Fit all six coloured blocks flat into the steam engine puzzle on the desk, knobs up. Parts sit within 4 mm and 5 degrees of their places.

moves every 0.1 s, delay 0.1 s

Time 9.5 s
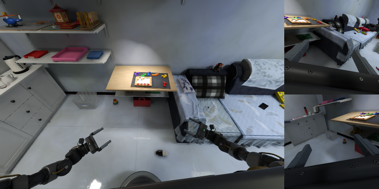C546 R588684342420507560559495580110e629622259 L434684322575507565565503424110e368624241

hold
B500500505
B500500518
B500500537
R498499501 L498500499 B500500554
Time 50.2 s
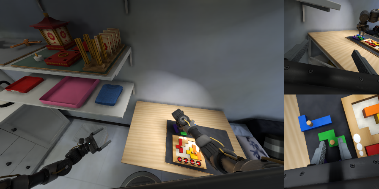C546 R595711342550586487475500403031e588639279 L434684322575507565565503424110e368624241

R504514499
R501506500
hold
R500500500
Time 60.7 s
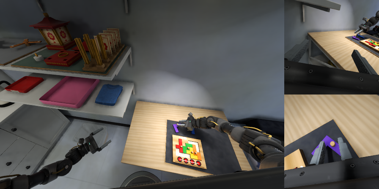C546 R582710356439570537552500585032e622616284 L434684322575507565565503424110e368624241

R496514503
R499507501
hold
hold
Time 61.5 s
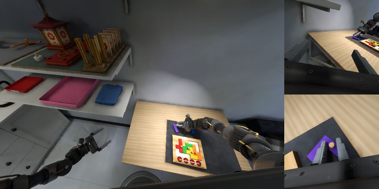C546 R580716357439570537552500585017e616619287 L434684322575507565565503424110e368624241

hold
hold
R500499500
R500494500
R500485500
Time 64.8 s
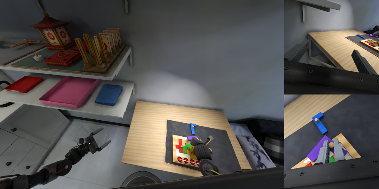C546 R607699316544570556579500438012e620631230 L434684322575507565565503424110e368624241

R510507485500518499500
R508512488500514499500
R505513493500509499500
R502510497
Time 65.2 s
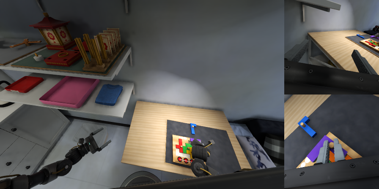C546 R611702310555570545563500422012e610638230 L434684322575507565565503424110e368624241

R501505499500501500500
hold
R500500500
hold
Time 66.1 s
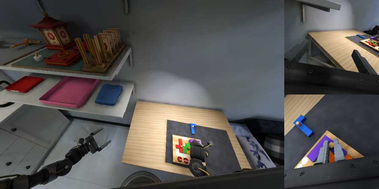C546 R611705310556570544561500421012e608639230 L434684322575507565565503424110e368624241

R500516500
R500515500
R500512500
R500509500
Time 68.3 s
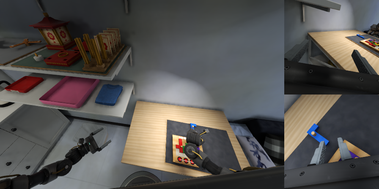C546 R611701330558570540557500418031e602642246 L434684322575507565565503424110e368624241

R505509546500503501500
R503514534500502501500
R502515518
R500511507
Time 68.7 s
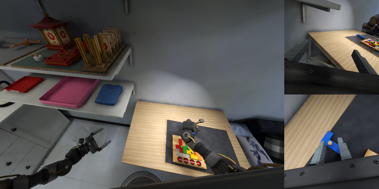C546 R614704348560571537553500415031e594643261 L434684322575507565565503424110e368624241

R500505500500500500500
hold
R500500500
hold
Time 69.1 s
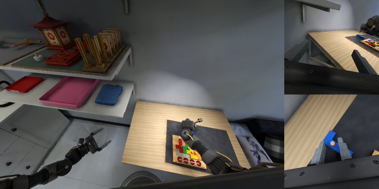C546 R614706350560571537552500415031e592644263 L434684322575507565565503424110e368624242

hold
R502504501
R504509502
R507516504
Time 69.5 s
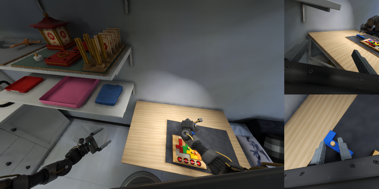C546 R614707350560571537552500415031e592644262 L434684322575507565565503424110e368624241

R508521506
R507520505
R504515502
R501507500
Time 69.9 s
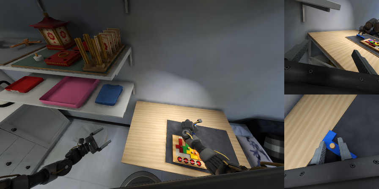C546 R617714352560571537552500415031e589644265 L434684322575507565565503424110e368624241

hold
hold
R500500500500500500476
hold
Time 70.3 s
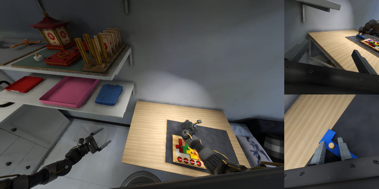C546 R617715352560571537552500415031e589644266 L434684322575507565565503424110e368624241

hold
hold
hold
hold
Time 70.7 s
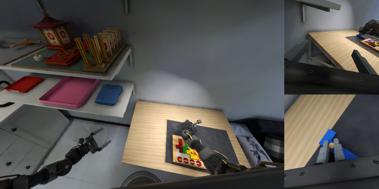C546 R617716352560571537552500415012e589644265 L434684322575507565565503424110e368624241

R500498500
R500493500
R500484500e505500495
R499469498500498500500e514498489
R496458495500496500500e523496483
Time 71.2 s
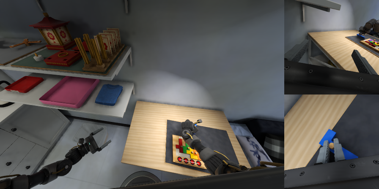C546 R617713352560571537552500415012e590644265 L434684322575507565565503424110e368624241

R490462487500489500500
R484474479500483500500
R480488473500478500500
R479495473500478500500
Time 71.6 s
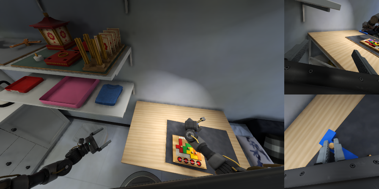C546 R614700348555571544562500422012e599642255 L434684322575507565565503424110e368624241

R478499474500477500500
R478500474501478500500
R478500474501477500500
R478500473500477500500
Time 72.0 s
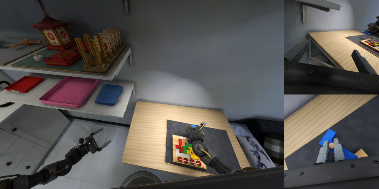C546 R606699339540571558582500443012e609639240 L434684322575507565565503424110e368624241

R478500473500477500500
R478501473500478500500
R478501473500478500500e524479480
R479500473500478500500e523479484
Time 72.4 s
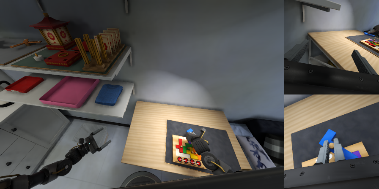C546 R597699328522571567595500469012e619632229 L434684322575507565565503424110e368624241

R478500473500477500500e523478487
R478500473500477501500
R478500473500478501500
R478500472500478500500
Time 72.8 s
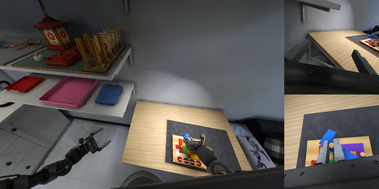C546 R589699318502570571600500498012e627624224 L434684322575507565565503424110e368624241

R478500472500477500500
R478500472500477500500
R478500472500477500500
R479502473499478500500
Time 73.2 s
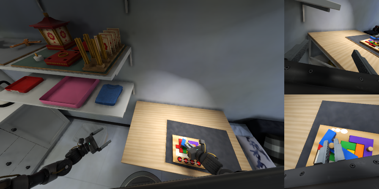C546 R581699308481570568596500527012e634616223 L434684322575507565565503424110e368624241

R482507476499481500500
R485511481500485500500
R491513488500491500500
R495510495
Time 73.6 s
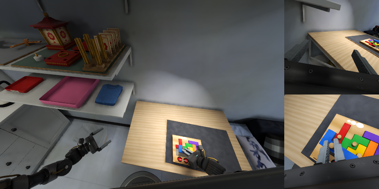C546 R574701299465571561587500550012e637613225 L434684322575507565565503424110e368624241

R499506499
hold
R501501500500500500500
R500500500
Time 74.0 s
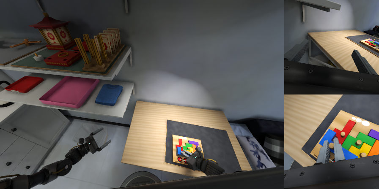C546 R572704297463571560585500553012e636614225 L434684322575507565565503424110e368624241

hold
R500501500
R500505501
R500510501
R499514501
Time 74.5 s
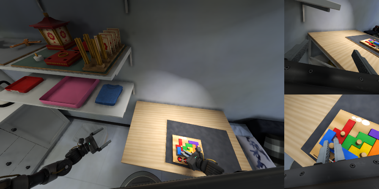C546 R572705298463571560585500553012e636615225 L434684322575507565565503424110e368624241

R500515500
R500515500
R500513499
R500511499
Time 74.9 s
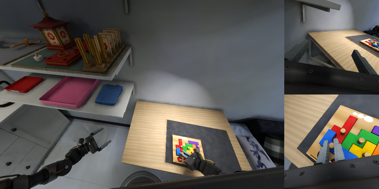C546 R572710298463571560585500553012e633618225 L434684322575507565565503424110e368624241

R500508500
hold
hold
hold
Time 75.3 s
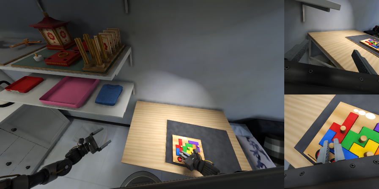C546 R572713298463571560585500553012e632620225 L434684322575507565565503424110e368624241

R500500499500499500510
R500500499500499500506
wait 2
R500499500
R501495500
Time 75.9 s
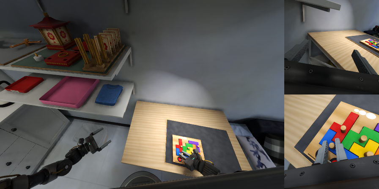C546 R572713298462571560584500554018e632620225 L434684322575507565565503424110e368624241

R501488499500501500540
R502477496500501501540
R501466493501503501540
R501458488502507501540
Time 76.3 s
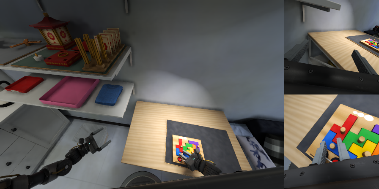C546 R573709297462571560585500553034e634617225 L434684322575507565565503424110e368624241

R497455483504512501532
R495457480504516502500
R494462480505517502500
R496469484504515502500
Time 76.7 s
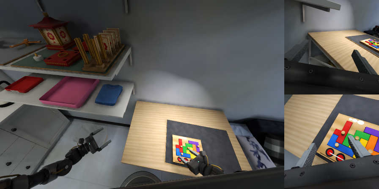C546 R572693291469568566591500542080e637610216 L434684322575507565565503424110e368624241

R497477487504512501500
R498486492502508500500
R499492495501505500500
R500496499501503500500
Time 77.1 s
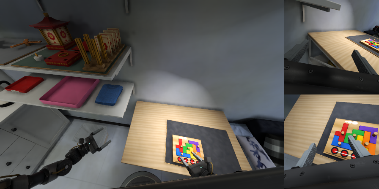C546 R571684286480565573596500527080e632610205 L434684322575507565565503424110e368624241

hold
hold
hold
hold
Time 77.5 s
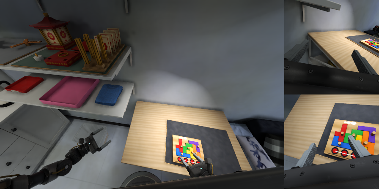C546 R571683286482564574597500524080e631611203 L434684322575507565565503424110e368624241

hold
hold
hold
hold
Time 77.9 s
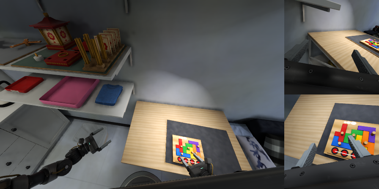C546 R571683286482564574597500524080e631611203 L434684322575507565565503424110e368624241

hold
hold
hold
hold
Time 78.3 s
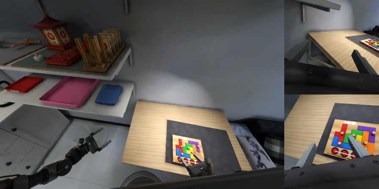C546 R571683286482564574597500524080e631611203 L434684322575507565565503424110e368624241

done
